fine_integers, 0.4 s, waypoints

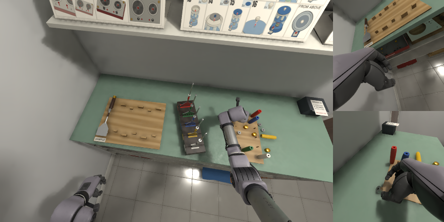R 542 -515 60, 49 -1 -87, -29 -95 -15, 21, tips 15 21 124, 23 71 125, 5 44 74, -11 40 66, -27 38 59. L 195 337 73, -21 0 -98, -98 4 21, 26, tips 15 -26 124, 22 -68 126, 5 -68 126, -11 -40 66, -27 -38 59. Base. Camera 222 -7 851, 44 -5 -90, -11 -99 0
54153,-51459,5951,-29273,4895,-7759,2116,1487,2116,12403,2264,7108,12535,500,4356,7425,-1126,3963,6598,-2708,3779,5950,19487,33714,7263,20657,-21450,-2154,2647,1460,-2619,12409,2231,-6761,12560,500,-6770,12560,-1129,-3982,6560,-2709,-3782,5919,0,0,0

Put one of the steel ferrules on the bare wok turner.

55390,-51525,3682,-29229,4822,-8306,2166,1482,2170,12403,2252,7066,12536,500,4372,7488,-1137,3954,6598,-2710,3778,5958,19483,33710,7267,20655,-21450,-2153,2667,1458,-2609,12410,2255,-6764,12559,500,-6776,12557,-1150,-3986,6515,-2743,-3793,5858,20,7,-1
